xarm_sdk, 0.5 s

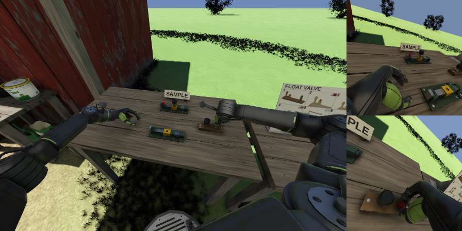R 448 -405 47, -1 0 -100, 65 -76 0, 11, tips 15 32 124, 24 58 126, 7 58 126, -10 40 64, -21 39 58. L 614 30 57, -38 -67 -64, -87 50 -1, 34, tips 15 -22 124, 24 -72 126, 6 -72 126, -10 -41 66, -21 -40 60. Base. Head -18 43. Camera 102 -28 537, 69 -23 -68, -31 -95 0
right.set_servo_cartesian([448.0, -405.0, 46.9, -179.8, 0.2, 40.7])
right.set_gripper_position(99)
right.move_thumb(15.3, 31.5, 124.4)
right.move_index(24.0, 57.7, 125.8)
right.move_middle(6.5, 57.7, 125.8)
right.move_ring(-10.0, 40.1, 64.3)
right.move_little(-21.3, 38.9, 58.3)
left.set_servo_cartesian([613.7, 30.5, 56.7, -179.4, -50.4, -120.1])
left.set_gripper_position(305)
left.move_thumb(14.6, -22.2, 124.3)
left.move_index(23.6, -71.5, 125.7)
left.move_middle(5.9, -71.7, 125.6)
left.move_ring(-9.6, -40.5, 66.3)
left.move_little(-21.1, -39.5, 59.5)
base.move(0.0, 0.0, 0.0)
head.move(-18.2, 43.0)

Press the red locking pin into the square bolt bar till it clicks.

right.set_servo_cartesian([450.4, -396.6, 115.3, -179.8, 0.2, 40.7])
right.set_gripper_position(0)
right.move_thumb(16.4, 44.9, 120.3)
right.move_index(22.0, 49.7, 122.8)
right.move_middle(5.6, 48.7, 121.8)
right.move_ring(-9.8, 40.1, 58.6)
right.move_little(-20.5, 39.5, 54.4)
left.set_servo_cartesian([613.8, 30.5, 56.6, -179.4, -50.4, -120.1])
left.move_thumb(14.7, -22.3, 124.3)
left.move_middle(5.8, -71.6, 125.6)
left.move_ring(-9.7, -40.5, 66.5)
left.move_little(-20.8, -39.5, 59.5)
base.move(0.1, 0.0, 0.0)
